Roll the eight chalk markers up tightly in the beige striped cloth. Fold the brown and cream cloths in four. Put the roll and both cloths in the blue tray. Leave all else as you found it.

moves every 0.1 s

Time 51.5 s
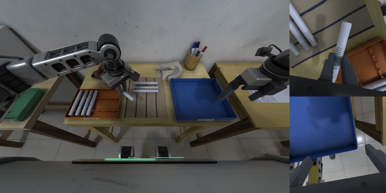C556 R586578300500600500600500500110e627510242 L473594320500600500433500426016e407547296 E500556

L527502504500484500500
L528503504500484500500
L528505504500484500500
L528505504500484500500
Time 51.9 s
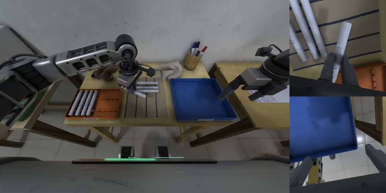C556 R586578300500600500600500500110e627510242 L486595322500600500456500410016e418549301 E500556

L527505503501484499500
L525506503501484499500
L521507503500484500500
L518507503500483500500
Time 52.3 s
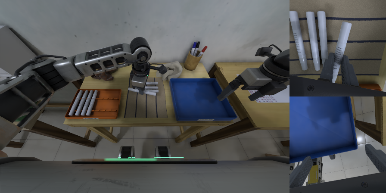C556 R586578300500600500600500500110e627510242 L497598324500600500478500402016e428551303 E500556

L513507501500483500500
L508507500500485500500
L503507501500491500500
L501508501
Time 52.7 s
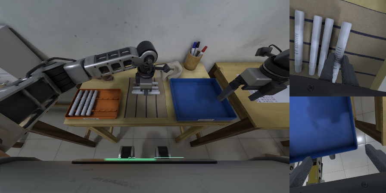C556 R586578300500600500600500500110e627510242 L501601324500600500499500400016e432553303 E500556

L500510500
L500511499
L500512500
L500511500
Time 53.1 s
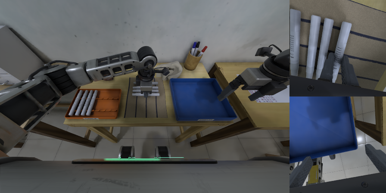C556 R586578300500600500600500500110e627510242 L501605324500600500499500400016e432555303 E500556

L500507500
hold
hold
hold
L500500502
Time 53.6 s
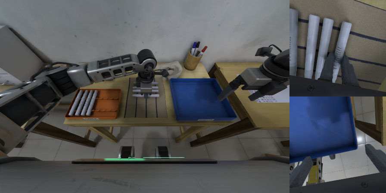C556 R586578300500600500600500500110e627510242 L501608324500600500499500400016e432556302 E500556

L500500503
L500499503
L500500503
L500500503
